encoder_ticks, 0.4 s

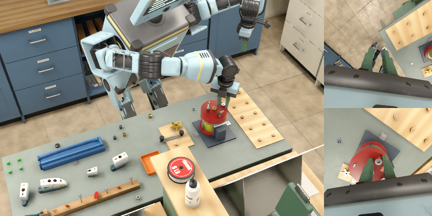R joints 140 -1 -112 73 -60 77 128, 518 49 137, 0 0 -100, 88 47 0, 23. L joints 144 71 -92 125 -68 105 -96, 367 327 220, 0 0 -100, 47 -88 0, 23. Torso joints 411. Base. Camera 1381 -948 1424, -56 43 -71, 62 78 -2
3637,2037,772,2882,1360,2924,3507,23,3687,2858,1005,3471,1274,3241,961,23,411,0,0,2048

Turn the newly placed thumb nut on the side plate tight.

3587,2053,847,2882,1280,2975,2924,23,3687,2858,1005,3471,1274,3241,961,23,411,0,0,2048
